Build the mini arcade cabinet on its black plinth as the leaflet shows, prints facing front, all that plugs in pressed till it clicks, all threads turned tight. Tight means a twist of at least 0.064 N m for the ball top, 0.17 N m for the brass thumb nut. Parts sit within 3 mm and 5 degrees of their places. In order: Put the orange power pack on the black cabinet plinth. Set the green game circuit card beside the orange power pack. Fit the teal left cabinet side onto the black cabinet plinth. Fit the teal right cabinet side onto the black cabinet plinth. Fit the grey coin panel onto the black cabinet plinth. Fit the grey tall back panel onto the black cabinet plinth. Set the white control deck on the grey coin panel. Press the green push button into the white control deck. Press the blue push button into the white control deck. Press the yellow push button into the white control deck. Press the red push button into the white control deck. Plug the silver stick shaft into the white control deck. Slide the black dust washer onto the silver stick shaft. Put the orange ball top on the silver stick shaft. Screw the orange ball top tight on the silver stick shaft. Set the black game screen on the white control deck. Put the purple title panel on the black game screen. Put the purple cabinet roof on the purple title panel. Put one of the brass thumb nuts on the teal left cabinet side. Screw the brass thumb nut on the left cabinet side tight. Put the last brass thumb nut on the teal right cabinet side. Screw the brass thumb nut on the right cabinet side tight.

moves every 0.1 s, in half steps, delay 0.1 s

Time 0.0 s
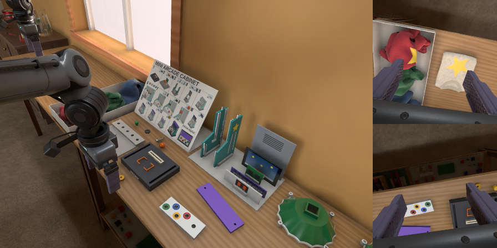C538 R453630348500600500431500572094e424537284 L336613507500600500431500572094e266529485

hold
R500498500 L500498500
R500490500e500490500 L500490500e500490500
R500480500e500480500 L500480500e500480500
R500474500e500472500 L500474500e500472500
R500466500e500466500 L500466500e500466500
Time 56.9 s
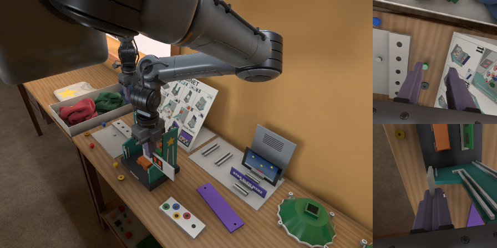C538 R478648389503600497572500570004e539552375 L442657495501600500572500570038e378551493

R427500575e419490576
R438510563
R460522540500500500500
R483528518
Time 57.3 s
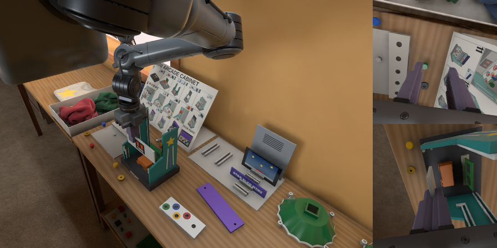C538 R461648407503600497572500570004e522549393 L442657495501600500572500570038e378551493

R495520506
hold
hold
R500500500
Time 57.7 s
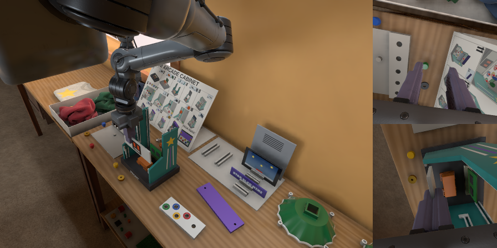C538 R457653410503600497572500570004e518552394 L442657495501600500572500570038e378551493

hold
R502502499
R502502499499500498500
R502506499
R500510500
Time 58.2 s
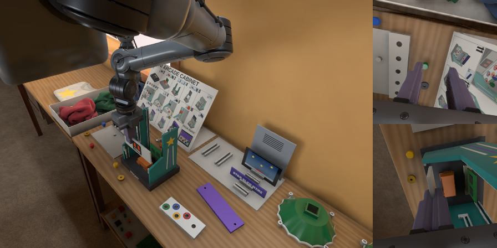C538 R457653410504600497572500570004e518552394 L442657495501600500572500570038e378551493

R500510500
R498508501
R497506503
R497504503501500502500
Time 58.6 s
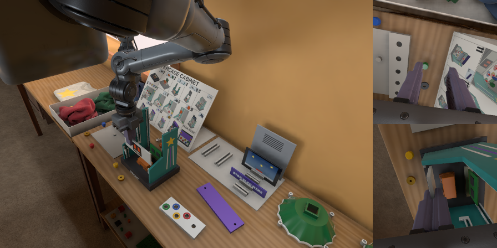C538 R457655411504600496572500570004e517553394 L442657495501600500572500570038e378551493

R500504500503500503500
R502506499505500503500
R502508499503500503500
R502508499503500503500
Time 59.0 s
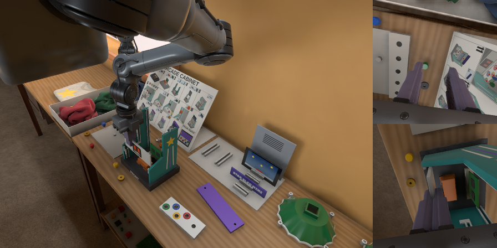C538 R457656411502600499572499570004e518554393 L442657495501600500572500570038e378551493

R502510499
R499510498
R500510500
R500510500
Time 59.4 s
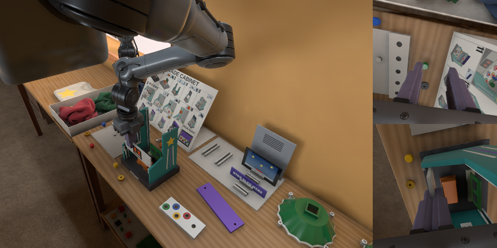C538 R457658411501600500572500570004e519555391 L442657495501600500572500570038e378551493

R500510500
R500510500
R500510500
R500508500
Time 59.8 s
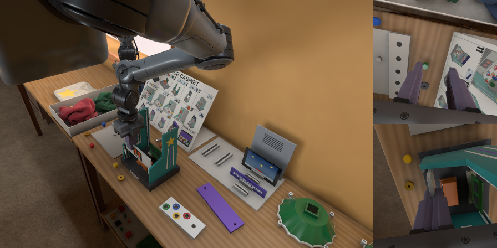C538 R457661411501600500572500570004e519556391 L442657495501600500572500570038e378551493

R500504500
hold
R500500500
hold
R500506500
R500516500
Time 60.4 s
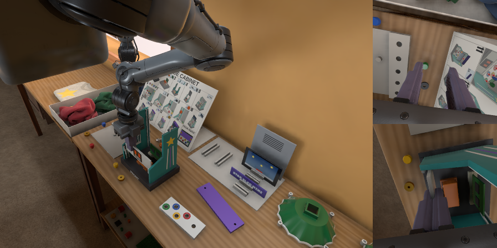C538 R457662411501600500572500570004e518557391 L442657495501600500572500570038e378551493

R500524500
R500528500
R500530500
R500528500e498528482
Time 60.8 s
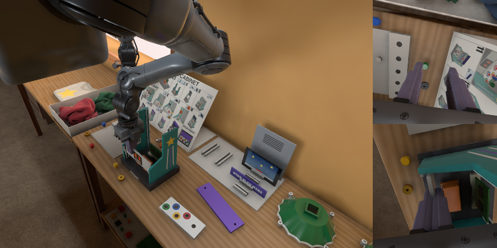C538 R457667411501600500572500570004e517559390 L442657495501600500572500570038e378551493

R500526500e499534475
R502526499
R503520501
hold
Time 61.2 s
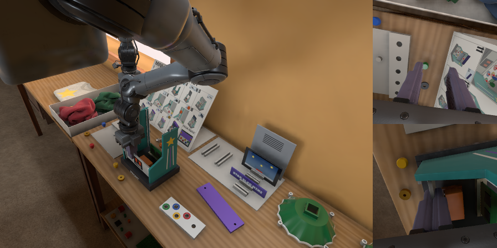C538 R457672411501600500572500570004e516565387 L442657495501600500572500570038e378551493

R500502500
R500502500500500500500
hold
R500500500500500500510
hold
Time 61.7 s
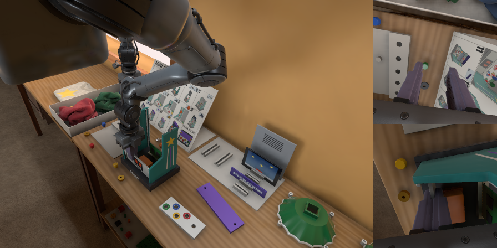C538 R457674411500600500572500570004e516565386 L442657495501600500572500570038e378551493

hold
hold
hold
hold
R500468500500500500523
